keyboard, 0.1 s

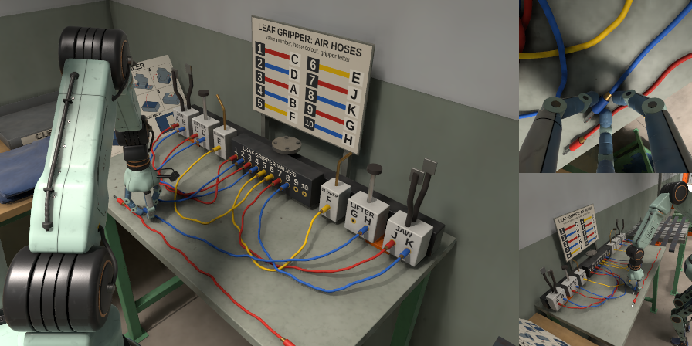R -317 738 943, 0 100 -1, -50 -1 -87, 22, tips 0 -19 146, 16 9 146, -16 9 146. Base. Camera 752, 0 54 84, 100 0 0

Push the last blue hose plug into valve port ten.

> i2 l2 x8 thumb 0 1 0 index -1 0 0 middle 1 0 0
